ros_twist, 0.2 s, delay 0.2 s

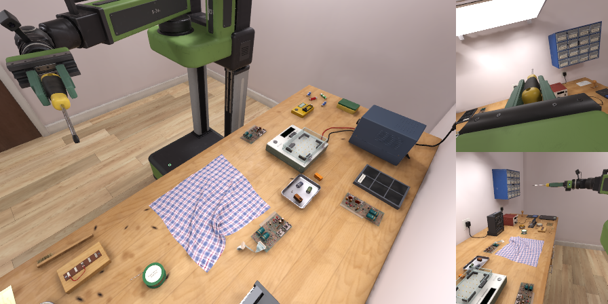R 617 454 430, 13 99 -6, 99 -13 0, 33. Camera 654 931 646, -51 -49 -70, -71 70 3

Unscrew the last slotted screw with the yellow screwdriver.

twist: {linear: {x: -0.083, y: 0.184, z: -0.109}, angular: {x: -0.45, y: 0.20, z: 0.39}}
gripper: {position: 0.023}
